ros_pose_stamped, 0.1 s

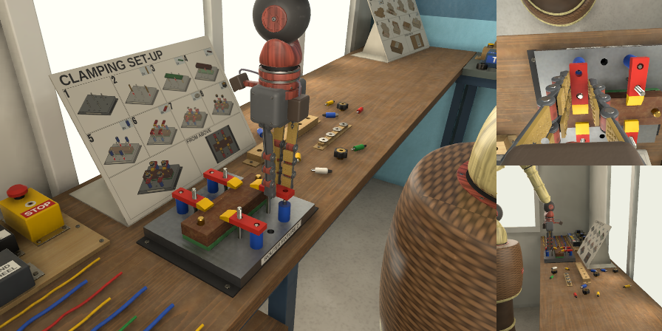R 370 155 96, 0 0 -100, -10 99 0, 23. Base. Camera 7 630 460, 59 -65 -49, -75 -67 -1
pose: {position: {x: 0.3703, y: 0.1548, z: 0.0960}, orientation: {x: 0.053, y: -0.999, z: -0.002, w: 0.001}}
gripper: {position: 0.0231}
base: {forward: 0.0000, left: 0.0000, turn_left: 0.000}

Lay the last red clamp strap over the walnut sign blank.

pose: {position: {x: 0.3704, y: 0.1551, z: 0.0909}, orientation: {x: 0.052, y: -0.999, z: -0.002, w: 0.001}}
gripper: {position: 0.0123}
base: {forward: 0.0001, left: 0.0000, turn_left: 0.000}
